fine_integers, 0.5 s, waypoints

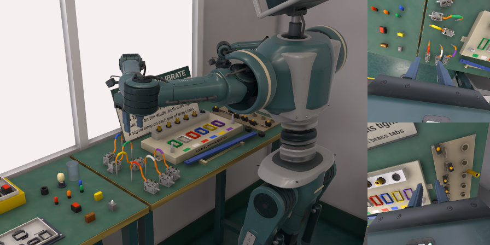R 502 -245 111, 1 0 -100, 0 -100 0, 31. L 370 361 214, 0 1 -100, 1 -100 -1, 42. Base. Camera -692 1211 849, 64 -65 -42, -71 -70 0
50167,-24532,11094,31396,-33,94,3058,37006,36056,21357,-31324,-118,10,4191,0,0,0

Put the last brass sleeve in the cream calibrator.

47717,-37873,9880,31369,-40,47,3058,37006,36057,21361,-31316,-118,8,4191,-1,-1,0
